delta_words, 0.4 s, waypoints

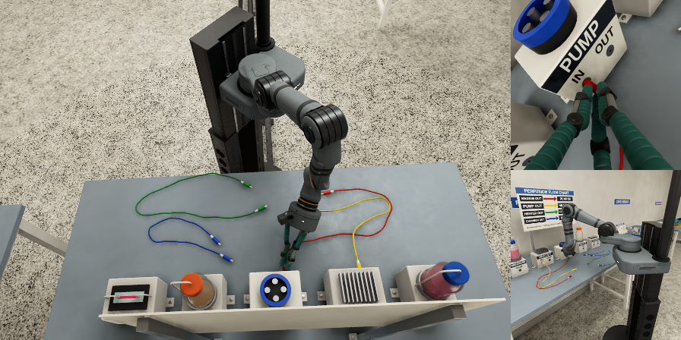R 49 1065 271, -32 62 -71, -94 -12 32, 10. Base. Camera 1122, -4 86 50, 100 5 0

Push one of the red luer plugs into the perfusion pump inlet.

R left 1 away 2 open 12 B500500500
